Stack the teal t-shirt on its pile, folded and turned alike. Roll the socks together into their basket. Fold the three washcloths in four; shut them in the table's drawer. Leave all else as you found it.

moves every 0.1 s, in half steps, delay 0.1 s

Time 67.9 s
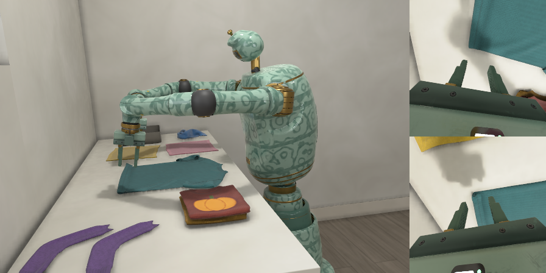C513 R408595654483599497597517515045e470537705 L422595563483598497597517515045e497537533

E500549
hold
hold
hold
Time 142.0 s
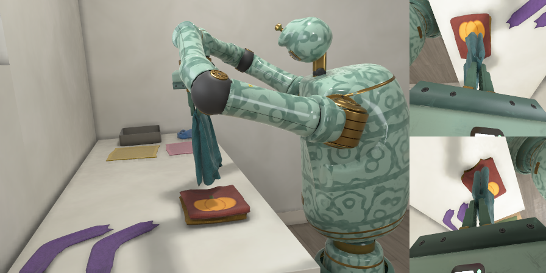C513 R496541544497599485599500483007e539506608 L491542508503599515401500516007e503520436

hold
hold
hold
hold
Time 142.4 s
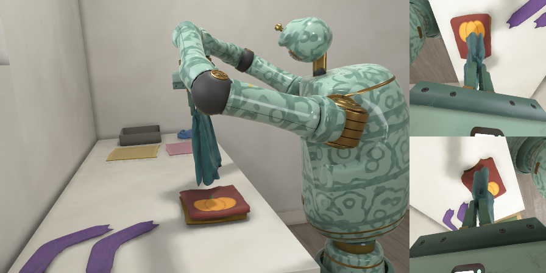C513 R496541544497599485599500483007e539506608 L491542508503599515401500516007e503520436

hold
hold
hold
hold
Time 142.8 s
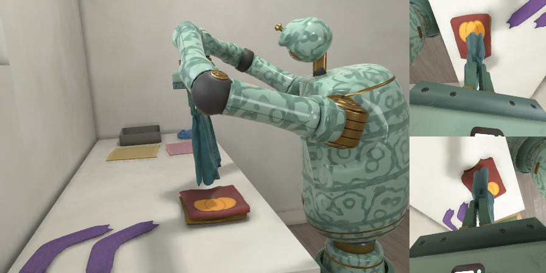C513 R496541544497599485599500483007e539506608 L491542508503599515401500516007e503520436

hold
hold
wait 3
R505498503500506500500 L499498504500506500500
R509500507502512502500 L493500509502512502500
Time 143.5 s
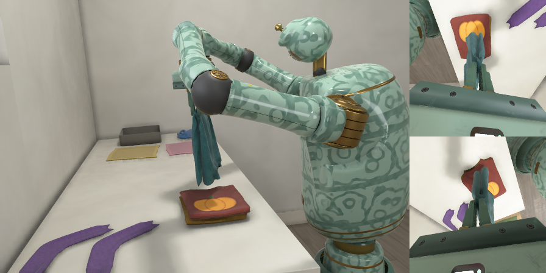C513 R496541544497599485599500483007e539506608 L491542508503599515401500517007e503520436

R514500510504516501500 L490500514504516501500
R516500510504520501500 L488500516504520501500
R516498512504522501500 L487498518504522501500
R514498512504522501500 L487498520504524501500
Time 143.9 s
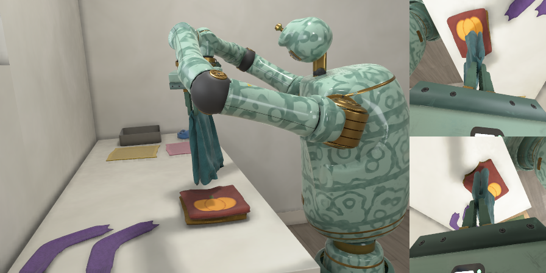C513 R499541546495599488596502470007e541505610 L488542511504598517404499529007e503520438

R516500512504522501500 L487500520505524503500
R516500510504522501500 L487500520505522503500
R515500508504522501500 L489500520504522501500
R513500508504522501500 L489500522505522503500
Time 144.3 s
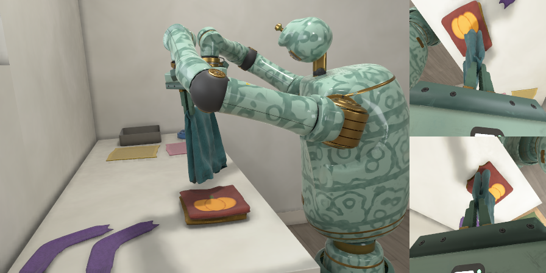C513 R502541548492599492589504456007e543505612 L485542516506598519411497545007e503519442

R513500508505524503500 L489500522505522503500
R513498508505524503500 L487498522505522503500
R513498508505522503500 L488498524505524503500
R513500508505522503500 L490500524505524503500
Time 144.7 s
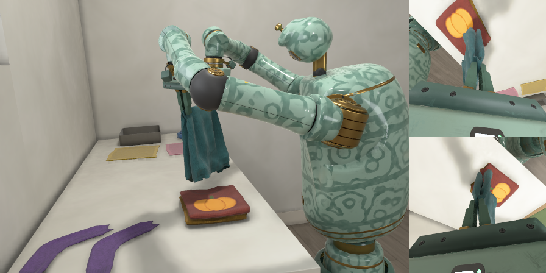C513 R504541550489599497580507441007e544504613 L483542521508597521419493559007e502519446

R511500506505522503500 L492500526505522503500
R511500504505522503500 L492498526505522503500
R513500504505522503500 L492498526505522503500
R511498504505522503500 L490500526505522505500
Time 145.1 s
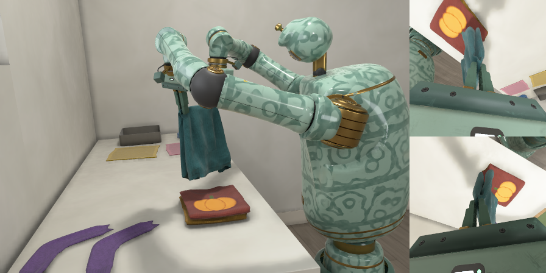C513 R507542551487599502570511429007e545502613 L481543526509597523431490571007e502518452

R511498504505522503500 L492500526505522505500
R511500504505522505500 L492500526505522505500
R511500504503522506500 L492500528505522505500
R509500505503522506500 L492498528505522503500
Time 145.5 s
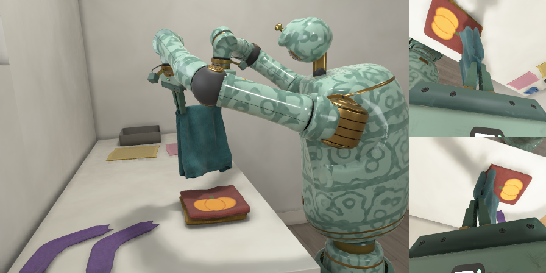C513 R509542552484598508557515419007e546501613 L478543532510596525444485581007e503518457

R507498503505522505500 L494498527505522503500
R509498503505522503500 L496500527505522505500
R509500503505522505500 L497500529505522507500
R507500503503522506500 L497500531503522508500
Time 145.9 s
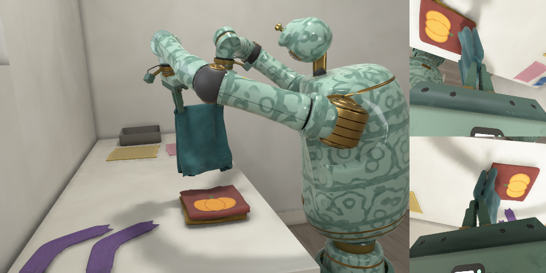C513 R510542553483598513542519411007e547500612 L477543538511596526458481589007e504517464

R507500503503522506500 L497500529503522506500
R506500501505524505500 L497500529503522506500
R504498501505522507500 L497498529505522505500
R504498501503520508500 L498498527505522505500
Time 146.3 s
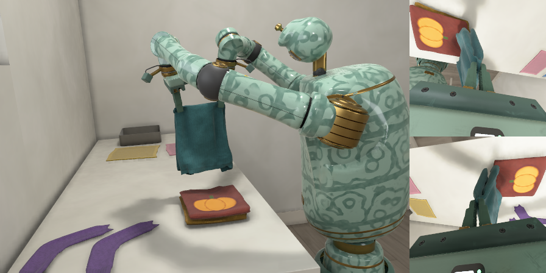C513 R511542554481596519526524406007e547498610 L476544544512596527474477594007e506516471

R504500501503518504500 L500498522503518506500
R504500499502512502500 L499500516503512504500
R502498500502506502500 L499500508
R502498500500502502500 L500500502500502502500
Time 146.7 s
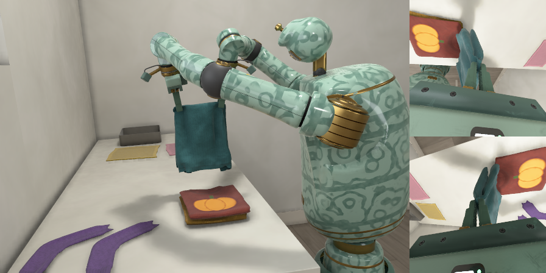C513 R512542554481595523515526405007e546497609 L475544548512595528485474596007e508516477

hold
hold
hold
hold
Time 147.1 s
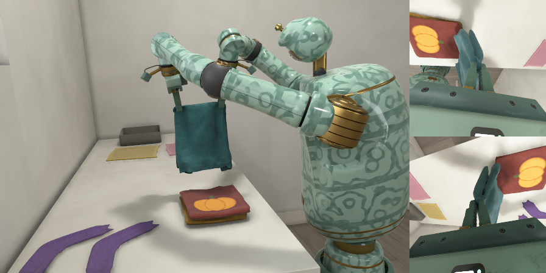C513 R512542554481595523514526404007e546497609 L476544549511596527486474596007e508516477

L502498500
hold
hold
R503506495 L503506495
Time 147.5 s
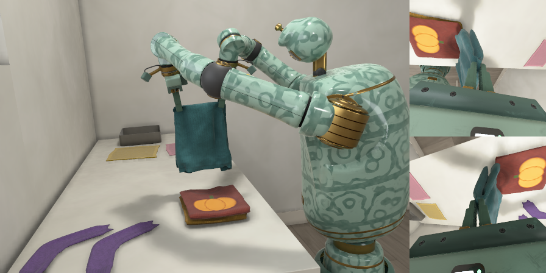C513 R512542554481595523514526404007e546497609 L476544549511595527486474596007e508516477

R505514491 L505514493
R506524485 L506524487
R507528483 L505528483
R509530480 L507530481
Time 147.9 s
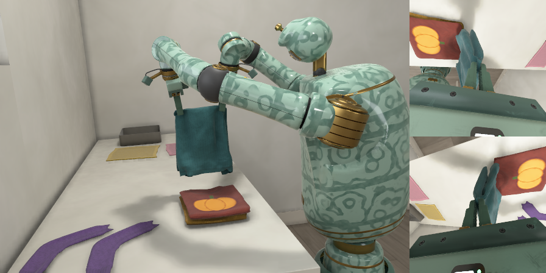C513 R512546552481595523514526404007e545498608 L476548547511596527486474596007e506518474

R507528481 L507528481
R507528479 L507528479
R507528479 L507526479
R506528477 L506526477
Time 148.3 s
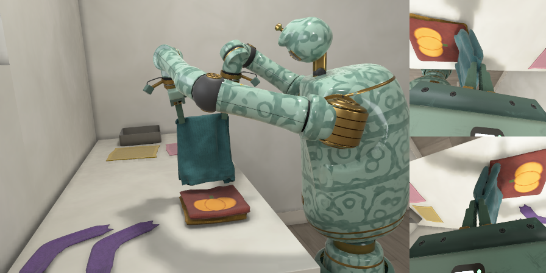C513 R514552548481595523514526405007e541501606 L477554543511596527486474596007e503523466

R506526475 L506526475
R506526475 L506526475
R506524475 L506526475
R506524475 L506526475e493528469
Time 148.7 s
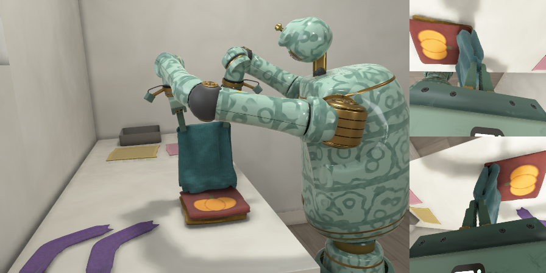C513 R514558543481595523514526405007e536504602 L478560537511595528486474596007e500527459

R506526473 L506524473
R506526473 L506526473
R506524475 L506524475
R506524475 L506524475
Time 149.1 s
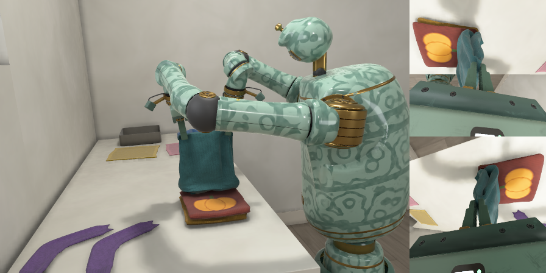C513 R515564537481595523514526405007e532507597 L479565532511595527486474596007e499532453

R506526475 L506524475
R506524473 L504526473
R506524473 L504524473
R506524475 L506524475
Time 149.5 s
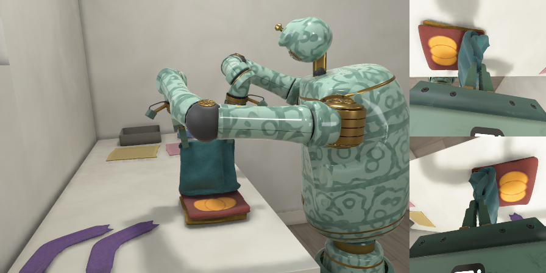C513 R516569531481595523514526404007e529510591 L480571526511595527486474596007e499536446

R506524475 L506524475
R506524475 L506524473
R504526473 L506524473
R504524473 L506524475
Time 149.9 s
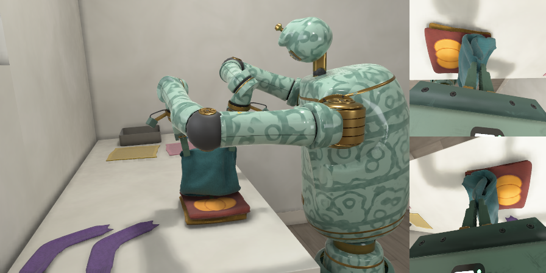C513 R517575526481595523514526404007e526514585 L481576521511596527486474596007e499540440

R506524475 L506526475
R506524475500498502500 L504524473502500500500
R506524475502498502500 L506524475504500499500
R506526475504500501500 L506524475504500499500
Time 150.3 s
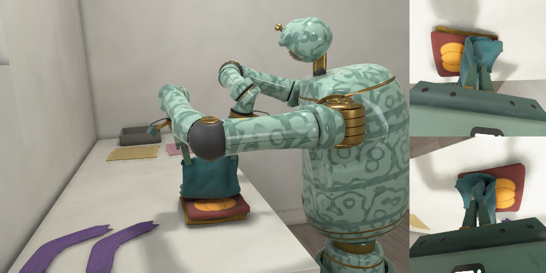C513 R518580520480595524515527405007e523517579 L482582515511595528486473595007e500544434

R504524475 L504524475504500499500
R504524475502500502500 L504524477504502501500
R504524477504500501500 L506526477504502501500
R506526475 L506524475
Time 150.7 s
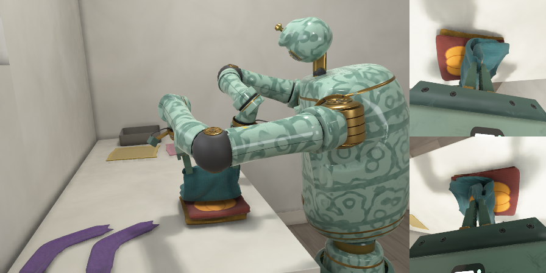C513 R518586515480594526514529405007e522520572 L482587510511594531486470594007e502549427

R506524475502500500500 L506524475504500499500
R506524477504500501500 L504524475
R504524475 L504526475504500501500
R504524475502500502500 L506524475504500501500
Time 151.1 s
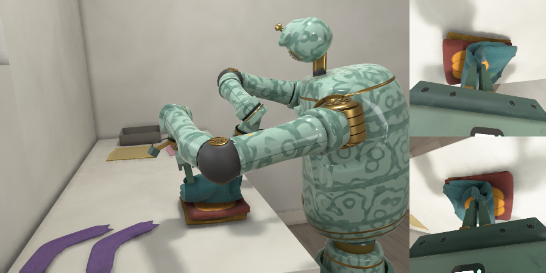C513 R519591510480593529514532406007e521523564 L483593505511594534486468594007e505553421

R504524475504500501500 L506524477504500501500
R506524475504500501500 L504524477504500501500
R506524475504500501500 L504524475504500501500
R504524477504500501500 L506524475506500501500
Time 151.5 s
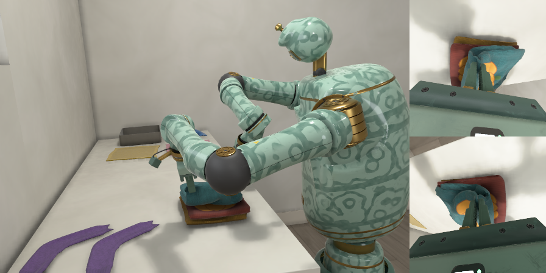C513 R520597504479592532514535407007e521526556 L484598499510592537486465593007e508556415

R504524477504500501500 L506524475
R506524475506500501500 L504524475504500499500
R506522475 L504522477506500501500
R505518481504500501500e504520477 L503518481
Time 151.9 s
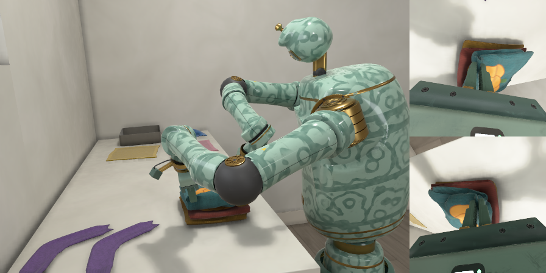C513 R521602499479591536514539409007e522529548 L485604494510591540486461591007e513560409

R502512488e502520486 L502512488
R501506494 L501506494502500500500
L502502498
hold
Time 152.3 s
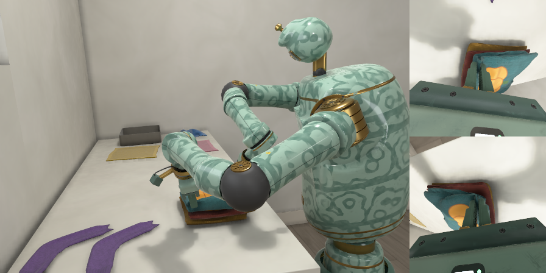C513 R521605497479590537513540409007e523533544 L485606492509590542486459590007e515561405

hold
hold
hold
R502498500500500500511 L502498498500502500510
R501496496500500500519e498514500 L503496495498502500519
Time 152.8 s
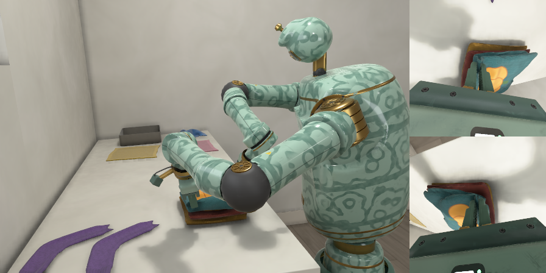C513 R521605497478590537513540409007e523533544 L485606492509590542486459590010e516562405

R502492486e496538501 L504490485
R502486477498496500500e496576499 L504486477496500499500
R506480473496498501500e500600498 L506480473494500499500
R508470472489502498500e502568498 L506470473490500500500
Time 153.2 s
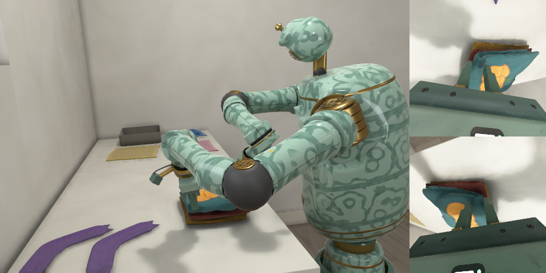C513 R521602493478591536515539409026e522541544 L486604488510591540487461591026e516560404

R508460472485502496500e500502498 L504458473486500498500
R504450477484500499500e497464505 L502448477483500497500
R503450481484500499500e496462511 L503448481483500497500
R503460491489494496500e496472513 L503462483486504500500
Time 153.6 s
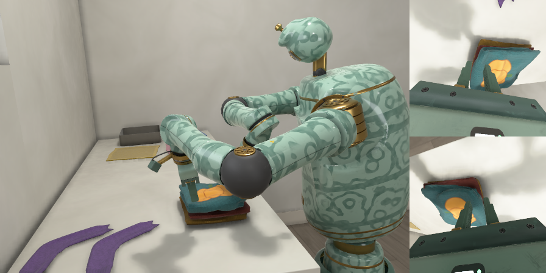C513 R522593488480594526514529405026e522546545 L486595483511594531486471595026e516554403

R502472500493488495503e496480513 L503476483490506502503
R499478504495486495500e495482517 L503482481494506503500
R497480509497486494500e495482519 L503482479494506503500
R496480513497486494500e494482523 L503482479494508503500
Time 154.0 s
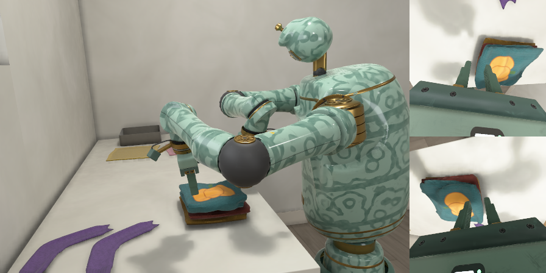C513 R522587488482596520523524406029e521541548 L487590479511596524490477597029e515548403

R497480517497486492500e494480527 L503484479494508503500
R496482523497486492500e493480533 L502486477494508503500
R494482525497486494503e494480537 L502486477492508503500
R493482530497486494500e494484539 L502486475493506505503
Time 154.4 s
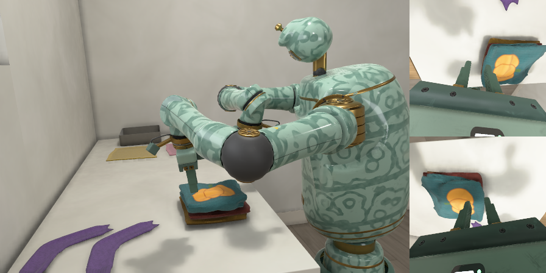C513 R521584492484598515534520408029e520537554 L487586474510598520496481598029e516545401

R491484534497486492503 L500486476495506505500
R492486538497486492500 L500488474494508503500
R490486542497486494500 L502490473494508503500
R487486549497486494500 L500490472494506503500
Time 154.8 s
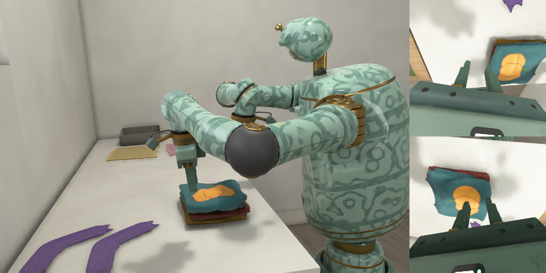C513 R519580499487599511545516412033e519534563 L487584469508599515502485599032e518542399

R486488553497486494500 L502490471494506503503
R485488557497486494500 L501490469494508503500
R485490559497486492503 L501490469492508503500
R484490563497486492500 L501492467492506503500
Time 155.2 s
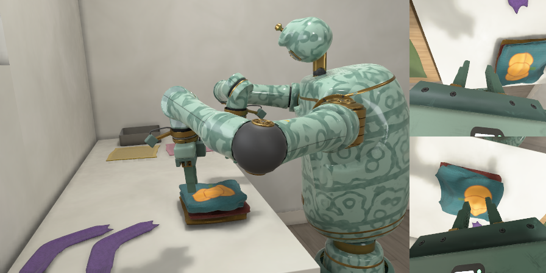C513 R516578511490599507554511417034e519533576 L487582462506599511508489599035e521540396

R483492570497486494500 L499494468495506505500
R482492576499486494500 L499494466494508503500
R480492580499486494500e522504577 L501494465494508503503
R479494584497486494500 L500494464494506503500
